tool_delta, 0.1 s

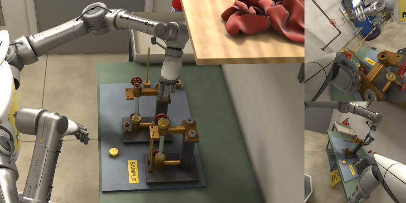R -219 1175 1026, 0 100 0, 70 0 71, 104, tips 9 -10 133, 25 112 135, 7 113 135, -11 113 131. L 110 1220 1350, 1 100 0, 19 0 98, 18, tips 16 -32 134, 26 -67 136, 6 -66 136, -11 -47 60. Base. Camera 1472, 3 68 73, 100 -5 0

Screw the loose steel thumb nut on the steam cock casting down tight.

R500500500500500500500t500500500i500500500 L500501501500501530485t499488497i498509497m500508497r500500500 B500500500
